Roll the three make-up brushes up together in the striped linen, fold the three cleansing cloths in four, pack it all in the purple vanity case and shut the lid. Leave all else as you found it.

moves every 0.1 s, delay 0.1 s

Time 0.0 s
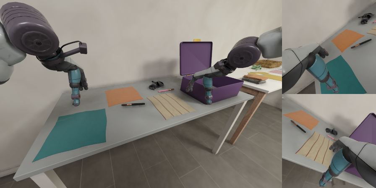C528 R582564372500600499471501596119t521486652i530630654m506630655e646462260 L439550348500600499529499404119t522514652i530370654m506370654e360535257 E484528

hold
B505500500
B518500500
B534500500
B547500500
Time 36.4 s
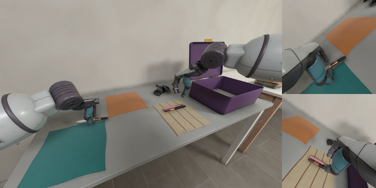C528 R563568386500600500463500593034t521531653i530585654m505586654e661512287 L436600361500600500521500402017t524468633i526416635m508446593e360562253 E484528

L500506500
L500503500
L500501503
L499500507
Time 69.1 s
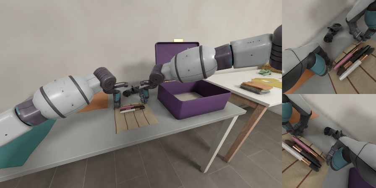C528 R512597406502600494455506589000t521554650i529570653m507567652e612500325 L465596392502600494512493401000t520445650i530433654m505433652e388561286 E484528

hold
hold
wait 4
R499498503 L499499502500500501500
R498497507 L498498505
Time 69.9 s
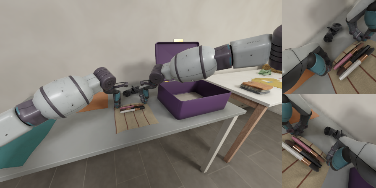C528 R511597406502600493455507589000t521554650i529570653m507567652e612500325 L465597392502600493512493401000t520445650i530433654m505433652e389561286 E484528

R497497509 L498498508
R497498509 L497498510
R497499510 L497498511
R497500511 L497499511e504495504
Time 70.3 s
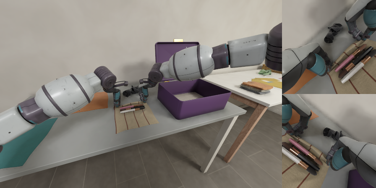C528 R510595409502600493455507589000t521554650i529570653m507567652e609500326 L464596395502600493512493401000t520445650i530433654m505433652e390561287 E484528

R497501512 L497500511
R497501512501500501500 L497501512
R497501511e496508505 L497502511
R497502510e496511506 L497502510
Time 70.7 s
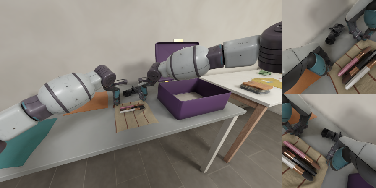C528 R509596414502600493455507589000t521554650i529570653m507567652e606501328 L462596399502600493512493401000t520445650i530433654m505433652e392559289 E484528

R498503509e498512505 L497502509
R498502507e500512504 L498503507
R499501504 L499501504
hold
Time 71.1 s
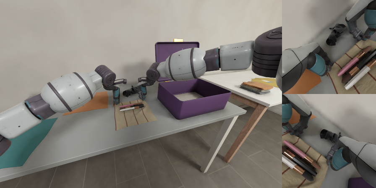C528 R508597418502600494455506589000t521554650i529570653m507567652e606506330 L461597403502600493512493401000t520445650i530433654m505434652e394559290 E484528

hold
hold
hold
R501495499499500499500 L500496499
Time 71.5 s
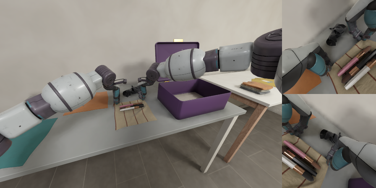C528 R508596418502600494455506589000t521554650i529570653m507567652e606507330 L461597404502600493512493401000t520445650i530433654m505433652e394559290 E484528

R501490498 L501490498
R500486497 L501486497
R501486496 L501486497
R501487498 L501487498
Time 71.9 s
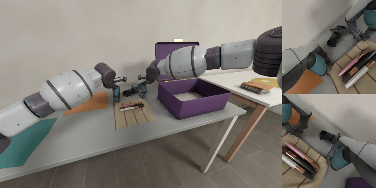C528 R508592417502600493455507589000t521554650i529570653m507567652e606505330 L461593403502600493512493401000t520445650i530433654m505434652e394558290 E484528

R500489500 L500488500
R499492502499500500500 L500491502499500499500
R499496503498500500500 L499496503498500499500
R499501505497500499500 L499502505498500500500
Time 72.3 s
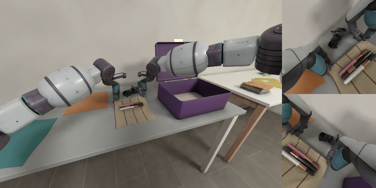C528 R508588417502600492455508589000t521554650i529570653m507567652e606503329 L462588403502600493512492401000t520445650i530433654m505433652e394556291 E484528

R498506506497500499500 L498506506497500500500
R498508506497500499500 L498508506497500499500
R499509504496500499500 L498508505496500499500
R500508502497500499500 L500508502497500499500e503499502
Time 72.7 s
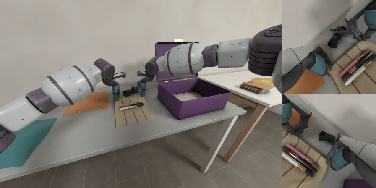C528 R507590419504599488455513589000t521554650i529570653m507567652e603505330 L461591405503599488511488401000t520445650i530433654m505433652e396556292 E484528

R500507499498500499500 L501507499498500499500
R501507496498501499500 L501507495498500499500
R502507493 L502507493498500499500
R503507491499500500500 L502506492
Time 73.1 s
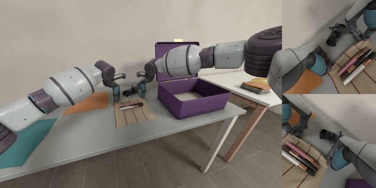C528 R508593418505599484456517588000t521554650i529570653m507567652e601506332 L461594404505599484511484402000t520445650i530433654m505433652e397556293 E484528

R503506490 L503505490499500500500
R503504490 L503504490
R503503492 L502504491
R501502495
